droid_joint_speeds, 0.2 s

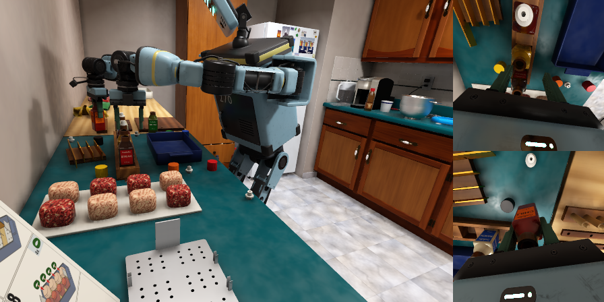R joints 106 48 -81 75 84 -94 21, 584 -373 126, 1 -2 -100, 9 -100 2, 44. L joints 112 4 -85 63 88 -94 129, 567 -2 155, 0 -1 -100, -94 35 0, 62. Torso joints 450. Base. Camera 852 867 378, -61 -72 -32, -78 62 7

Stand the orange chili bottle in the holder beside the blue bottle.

[0.07, 0.24, -0.03, 0.64, 0.11, -0.05, -1.25, 0.64, -0.05, 0.73, 0.02, 1.27, 0.04, -0.03, -0.70, 0.43, -0.004, 0.000, 0.000, 0.00]
